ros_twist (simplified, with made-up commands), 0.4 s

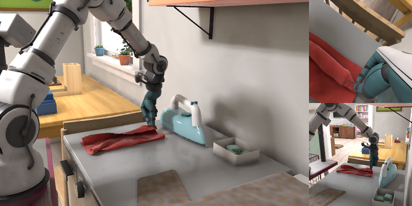R 752 175 893, 5 -48 -88, -10 87 -48, 0, tips 16 37 123, 17 53 124, 7 45 63, -10 43 55. Camera 358 -849 1288, 35 89 -27, 93 -37 1

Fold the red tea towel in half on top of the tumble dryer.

twist: {linear: {x: 0.009, y: -0.009, z: -0.043}, angular: {x: -0.12, y: -0.02, z: 0.00}}
gripper: {position: 0.000}
thumb: {thumb_x: 0.000, thumb_y: 0.000, thumb_z: 0.000}
index: {index_x: 0.000, index_y: 0.000, index_z: 0.000}
middle: {middle_x: 0.000, middle_y: 0.000, middle_z: 0.000}
ring: {ring_x: 0.000, ring_y: 0.000, ring_z: 0.000}
